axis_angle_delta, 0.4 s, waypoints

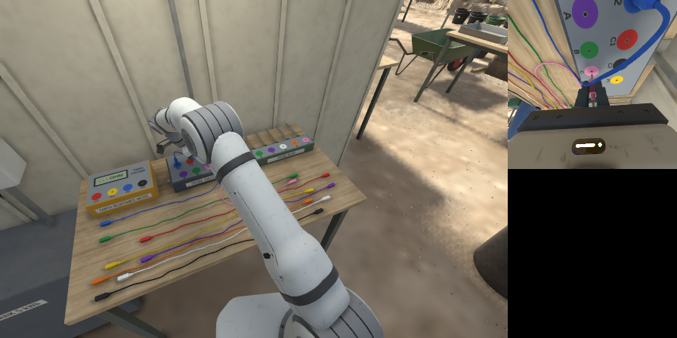R 670 276 112, 15 -42 -90, 95 31 1, 12. Base. Camera 4 143 732, 69 -7 -72, -9 -100 0

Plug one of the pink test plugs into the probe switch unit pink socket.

position: 0.0 -0.1 -0.8; rotation: 0.41 0.91 0.04 0.1; gripper: 0.0
base: 0.0 0.0 0.0
